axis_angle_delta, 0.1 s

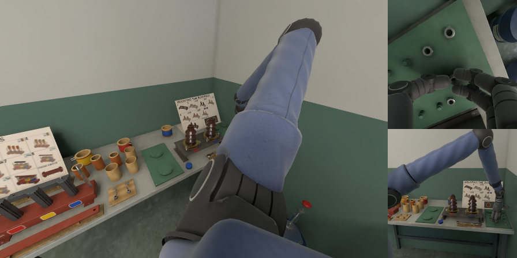R 103 -1034 13, 0 0 -100, -38 93 0, 3, tips 0 -15 158, 15 11 160, -15 10 160. Base. Head -68 32. Camera 84 -94 640, 32 -78 -53, -93 -38 0

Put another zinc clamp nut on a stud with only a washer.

position: 0.9 1.4 3.6; rotation: -0.87 -0.49 -0.06 0.1; gripper: 0.0; thumb: 0.0 0.3 -0.2; index: 0.0 -0.1 0.0; middle: 0.0 -0.2 0.0
base: 0.0 0.0 0.0
head: 0.2 0.0
